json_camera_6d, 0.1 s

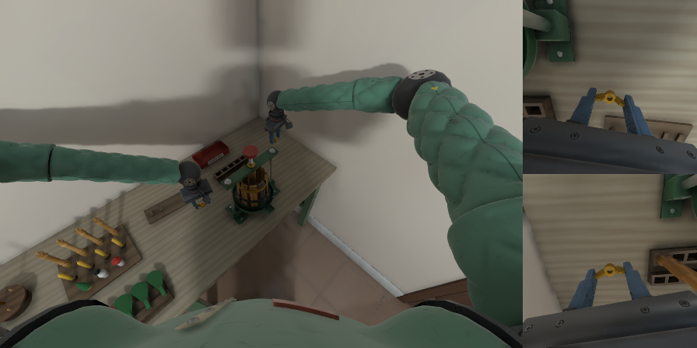R 68 -178 1035, 1 62 79, -62 62 -48, 43. L -252 126 885, 1 62 79, -87 40 -30, 43. Base. Head 0 52. Camera 862, 0 -61 -79
{"right": {"position": [0.068, -0.178, 1.035], "rotation": [0.785, 0.484, -0.387, -0.619, 0.622, -0.480], "gripper": 0.043}, "left": {"position": [-0.252, 0.126, 0.885], "rotation": [0.500, 0.679, -0.537, -0.866, 0.400, -0.301], "gripper": 0.043}, "base": [0.000, 0.000, 0.000], "head": [0.001, 0.906]}

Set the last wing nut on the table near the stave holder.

{"right": {"position": [0.068, -0.139, 1.085], "rotation": [0.729, 0.535, -0.427, -0.684, 0.577, -0.447], "gripper": 0.030}, "left": {"position": [-0.252, 0.150, 0.918], "rotation": [0.422, 0.710, -0.564, -0.907, 0.338, -0.252], "gripper": 0.030}, "base": [0.000, 0.000, 0.000], "head": [0.000, 0.904]}
